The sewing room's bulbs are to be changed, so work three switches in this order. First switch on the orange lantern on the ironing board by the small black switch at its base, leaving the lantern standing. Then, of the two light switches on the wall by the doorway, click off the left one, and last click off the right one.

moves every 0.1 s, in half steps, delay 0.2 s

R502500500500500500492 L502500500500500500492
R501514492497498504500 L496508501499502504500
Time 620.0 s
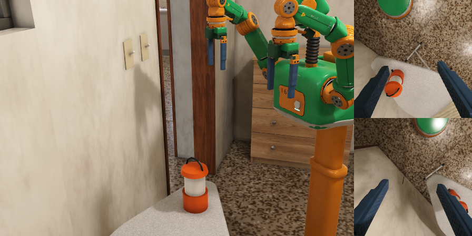C523 R534587580500600499542500409080e567553611 L573587497500600499542499409080e616553503

R501534478495496509486e494506527 L483520504498504512487e513506482
R499554462490496515500e484514540 L471532504497506518500e519512468
R495572449487494518487e474522539 L463542505495510523487e518518460
R494580441485492522500e467530532 L457546506494510527500e516524456
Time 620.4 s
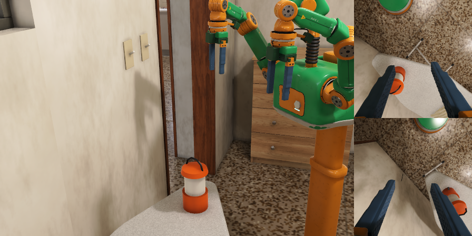C523 R533594576493600496544499410059e566555616 L569591498493600498539501408059e619555500

R495580439485490522487e462534523 L455546506496510528487e512528455
R497578439483490522500e466530511 L455546506496510528500e506532456
R497578439483492522487 L455546506496512528487e506534460
R499578439483492522500 L455546506496512528500e504530468
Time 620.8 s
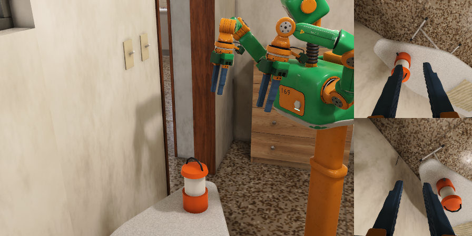C523 R532612562478596486550498413033e559561620 L559602499473596494531503405033e621560490

R498578441483490522489 L455546506494510529489
R498578441483490520500 L457544506494510529500
R496580441483490520493 L456544508496512528492
R496580441483490522500 L455544506496512528500
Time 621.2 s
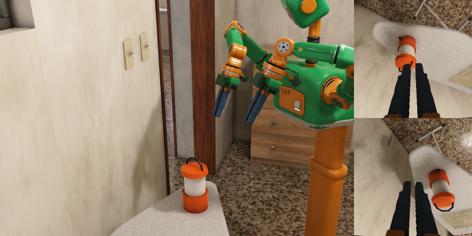C523 R531630549463589473555498417007e555563614 L548612500453588493522504402008e623566485

R498578441483490522500e469542437 L455544506494510527500
R500578441483490520500e463564434 L457546506494510527500
R498578441483490520500e465576434 L456546508494512527500e482538481
R498576441483490522500 L456544508494512527500e478544481
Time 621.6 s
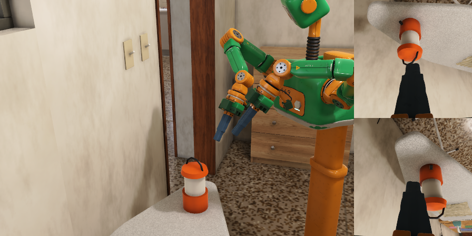C523 R529647536452579461561498421000e549571600 L538622501436577494513504401000e621571482

R499576439483492522500 L456544508494512527500
R501568448485492520500 L462540509494510525500
R502554458488492516500 L471532508497508522500
R502534474492494511500 L483520506498506514500
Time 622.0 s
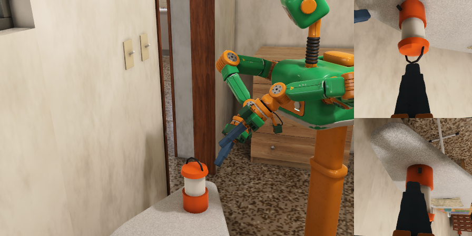C523 R529664523444566450566500425000e546590586 L528631503422562498504501400000e616580478

R503514492 L495508503
R502502502
R499500504498500500500
hold
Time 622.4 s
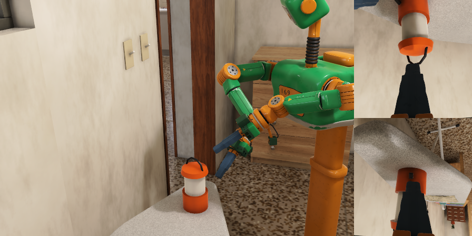C523 R529668519442562447568501426000e546596583 L526634503418558499501500400000e615584477

hold
hold
hold
R501498504 L503500505
hold
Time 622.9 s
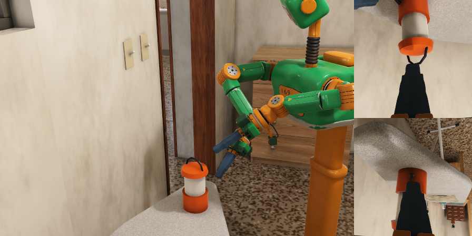C523 R529669519442561447568500426000e546596584 L525634503418558499501500400000e615584477

hold
hold
R487522494 L475510507
R474544486 L452520511500500502500
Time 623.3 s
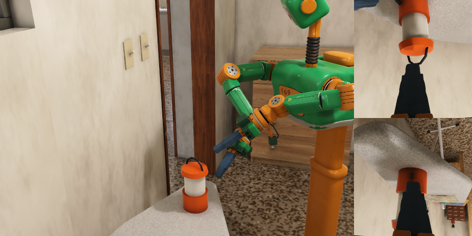C523 R529668519442561447568500426000e546596584 L526634503418558499501500400000e615584477

R472554484e502554498 L448532509
R476552484e504556499 L457538504
R482538485 L475536505
R488522486500500500500 L492526503
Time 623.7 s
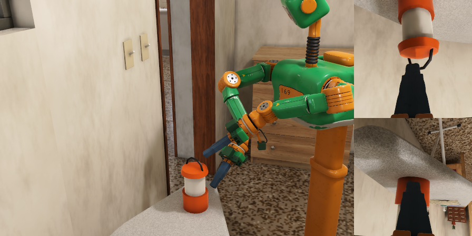C523 R523679515442561447568500426000e547607582 L515640504418557499501500400000e605588480

R490508486 L502514502
R488502488e504512499 L504508503
R493496493e502508502 L502504502
R498488500e497500508
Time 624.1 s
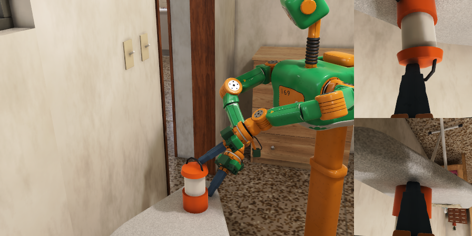C523 R520682512442562447567500426000e548610581 L514644504418557499501500400000e603591481

R502484502
R501480504
R500478502
R500482502
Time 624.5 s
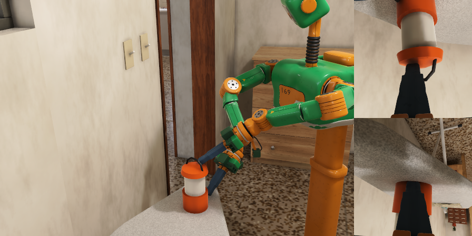C523 R520679512442562447568500426000e547609582 L513644504417556499501500400000e603591481

R507484507 L502502502
R514482514 L504498503
R521474523 L510486503
R528464528 L518470503
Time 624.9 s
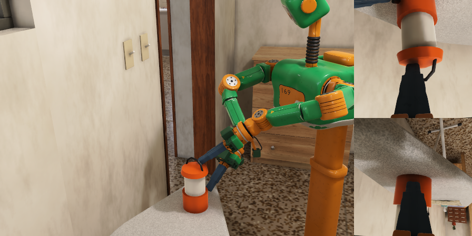C523 R521676513442562447568500426000e546606584 L514644504418557499501500400000e603591481

R534456531 L534456503
R532458529 L544454502e533466493
R520474517 L530470502
R505492507
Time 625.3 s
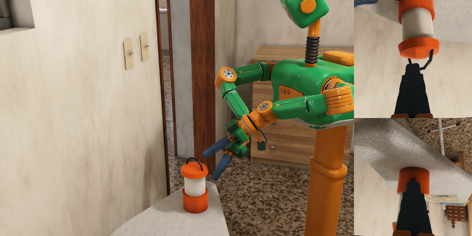C523 R527667519442561447568500426000e544599588 L520636505418557499501500400000e609585479

hold
hold
hold
L506498503
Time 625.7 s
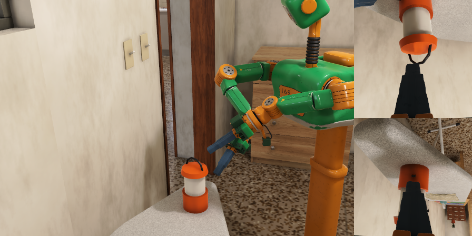C523 R527666520442562447568500426000e544598588 L521635504418557499501500400000e610584479

R506496503
R506498503
R504500503
hold
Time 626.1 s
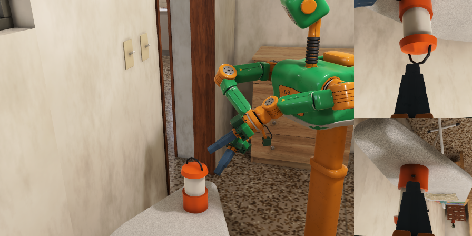C523 R528666520442562447568500426000e544598588 L521634504418557499501500400000e610584479

hold
hold
R492476517500504502500 L514486500501496492517
R477452533499510504500 L529472496502494484540
R465434548497516506500 L543460496503490478538e523462505
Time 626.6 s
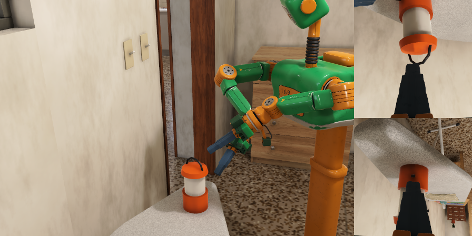C523 R528665520442562447567500426000e544597589 L521634504418558499501500400000e611582479

R457422559497520506500 L551454495506488475540e525466506
R453418564499520506500 L555452498506488471528
R450422566499520508500 L555450498506488471513
R450422568499522508500 L555450496506490471500
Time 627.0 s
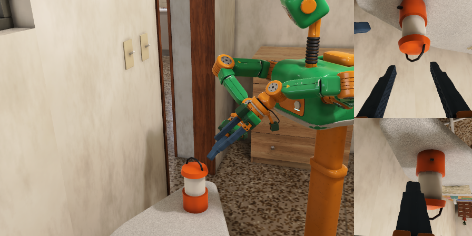C523 R520650531434559453558501419000e543585600 L531626502429571495509503400074e617574481

R450422570499522508500 L555452496506490471500
R450424570499522510500 L549458499506490475500
R449426572499522510500 L536468499505492480500
R449424574499522508500e526472556 L520482501502496488500
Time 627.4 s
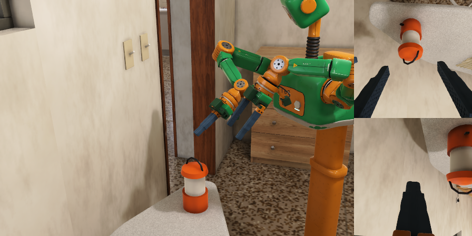C523 R509633545425555463546503411000e545577614 L543615501446584494518505402080e620569483

R451424574499522508500e527476552 L508494501
R451424572497522508500
R451426572497522508500e516502545
R451426574499522510500e515506538
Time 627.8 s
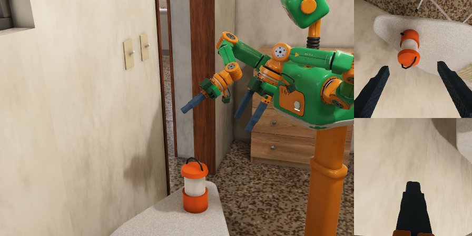C523 R498617560418550474532503405000e551572627 L546612501453588494521505402080e620568484

R451424576499522510500
R453424574499522508500
R453422572499522508500
R451424572499522510500
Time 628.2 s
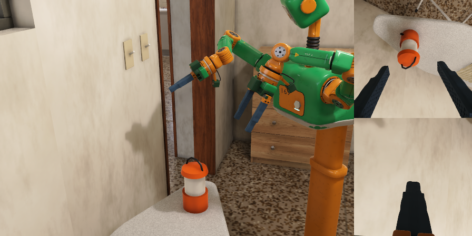C523 R487601576412546486517503402000e555573634 L546612501453588494521505402080e620568484

R451426572499522510500
R449426572499522510500
R447426571501522510500
R446428571501522510500
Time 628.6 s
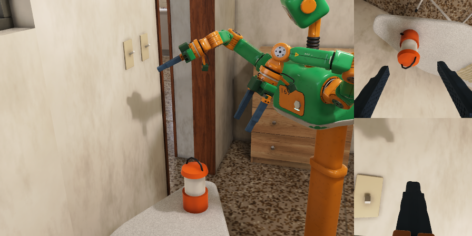C523 R476585591409541499502502400000e556571635 L546612501453588494521505402080e620568484

R444430569499520510500
R449444557499518508500
R461458545499514508500
R479476523501508506500
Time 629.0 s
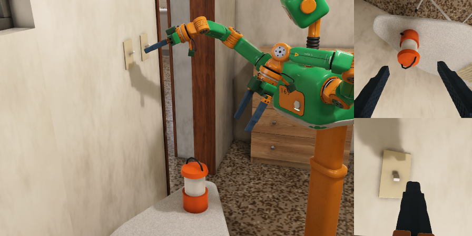C523 R463571606408537511488500401000e554569628 L546612501453588494522504402080e620568484

R495490507501504504500
R504494503
hold
hold
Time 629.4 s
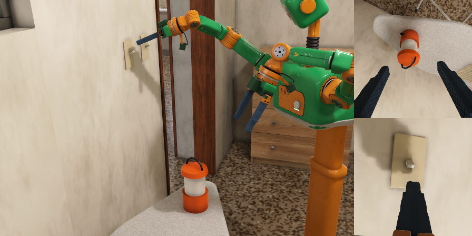C523 R458567610408535516483500401000e553568625 L546612501453588494522504402080e620568484

hold
R502502498
R501502496 L504500499
hold
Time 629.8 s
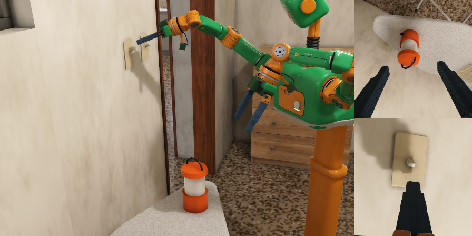C523 R458567610408534516483500401000e553569625 L546612501453588494522504402080e620568484

R504498499
L502500498
hold
R495504505
R482512514
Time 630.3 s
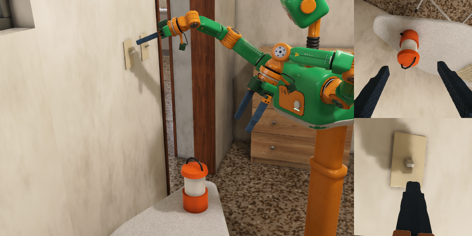C523 R458567610408534516483500402000e553568625 L546612501453588494521504402080e620568484

R475522517
R478528513
R487532508
R497534504 L504500501
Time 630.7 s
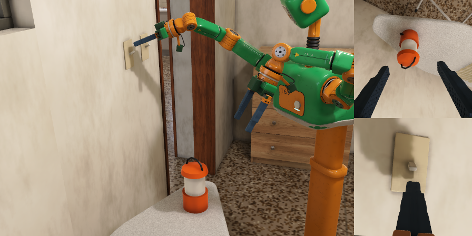C523 R454570613408535516483500401000e551571624 L546612501453588494521504402080e620568484

R504530501
R504526501
R502520500
R504512499500500500500
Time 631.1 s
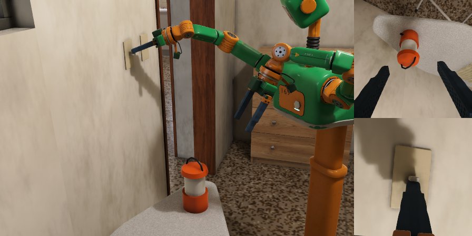C523 R452577613407534516483500402000e550574627 L546612501453588494522505402080e620568484

R513504496
R525496493
R532482501
R534472515
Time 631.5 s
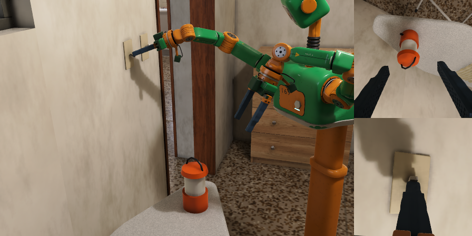C523 R454579613407534516483500402000e551574629 L546612501453588494522504402080e620568484

R535468537e523490525 L506498501500500500500
R536466560e523500536
R532470573e518514541
R527476581 L502500500
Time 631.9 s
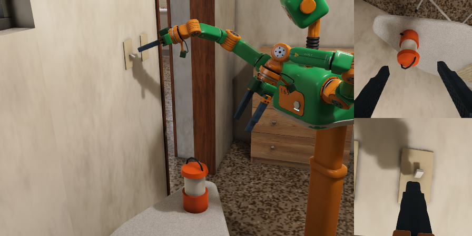C523 R460573618407534516483500401000e556573636 L546612501453588494521504402080e620568484

R525482582
R525486582
R522488576
R517490563
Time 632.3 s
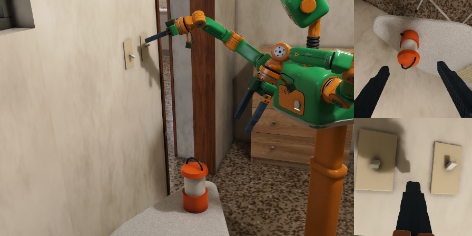C523 R466568636407534515484500401000e561577645 L546612501453588494521504402080e620568484

R512492542
R507496519
hold
hold
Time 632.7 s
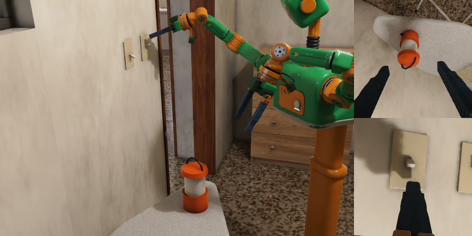C523 R468567647407534516483500401000e562579648 L546612501453588494521504402080e620568484

hold
hold
hold
R506496499
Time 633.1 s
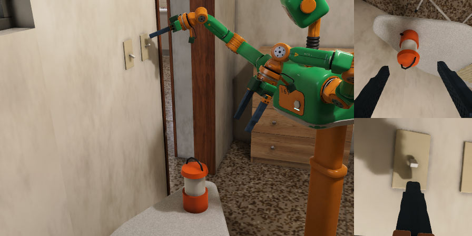C523 R468567648407534516483500402000e562579648 L546612501453588494522504402080e620568484

hold
hold
hold
R494516501
R483534506
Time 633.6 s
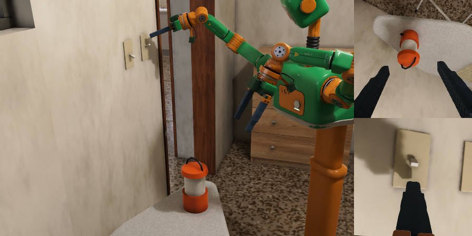C523 R469566648407534516483500402000e562579648 L546612501453588494522504402080e620568484

R487544506
R495544503
R502534498
R504526499
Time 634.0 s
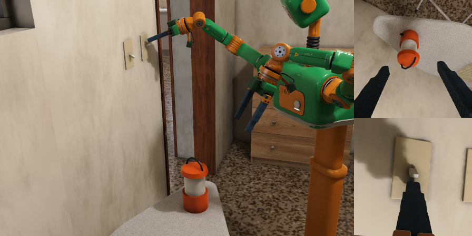C523 R465574649407534516483500402000e562584650 L546612501453588494522504402080e620568484

R504516499
R508506497
R523498493
R540492489500500498535
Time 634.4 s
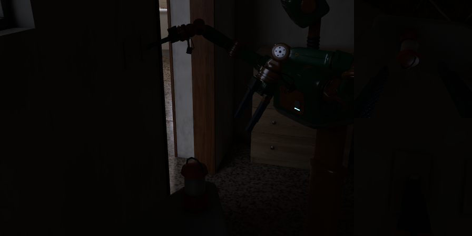C523 R466578648407533516483500402000e563586651 L546612501453588494522504402080e620568484

R562490487
R579494485500500500540
R583496483500500500540
R579498485498500500532
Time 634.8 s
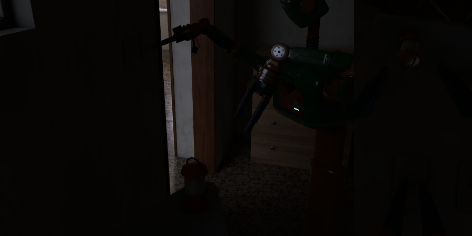C523 R475577646407534517483500402040e567592655 L546612501453588494522504402080e620568484

R564498489
R550500491
R527500494
R510498497500500498500
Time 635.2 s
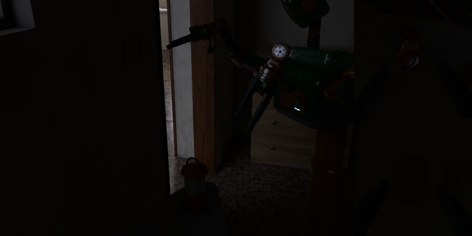C523 R491577644407533516483500402080e569597657 L546612501453588494521504402080e620568484

hold
hold
hold
hold
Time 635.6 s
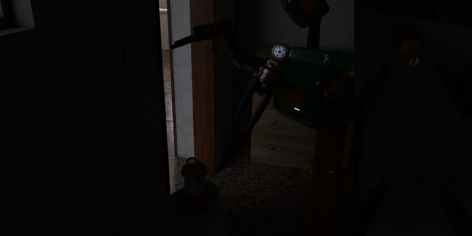C523 R493577643407534516483500402080e569597657 L546612501453588494522504402080e620568484

hold
R505500497
hold
hold
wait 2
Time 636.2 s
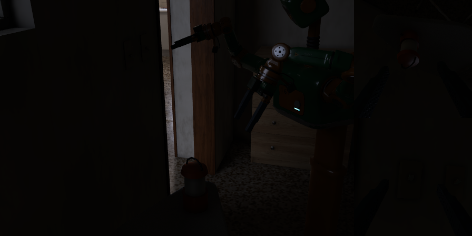C523 R493577643407534516483500402080e569597657 L546612501453588494522504402080e620568484

hold
R502498498
hold
hold
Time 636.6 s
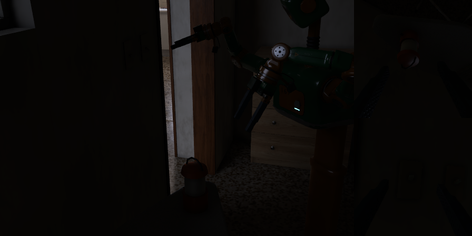C523 R493577643407534516483500402080e569597657 L546612501453588494522504402080e620568484

hold
hold
hold
hold
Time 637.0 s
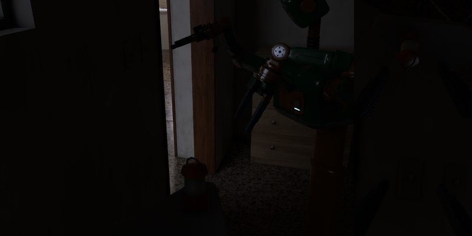C523 R493577643407534516483500402080e569597657 L546612501453588494522504402080e620568484

done
